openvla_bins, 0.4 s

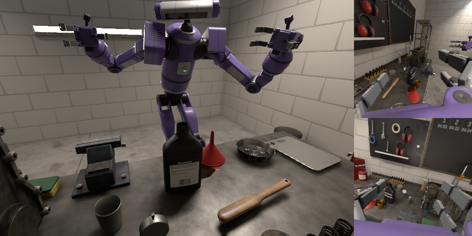R -339 -311 598, 47 38 -80, -88 19 -43, 128. L 363 -302 621, -77 30 -57, -63 -53 57, 128. Camera 397, -1 -93 -36

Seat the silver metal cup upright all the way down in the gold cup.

129 135 130 128 128 128 255 128 136 131 128 128 128 255
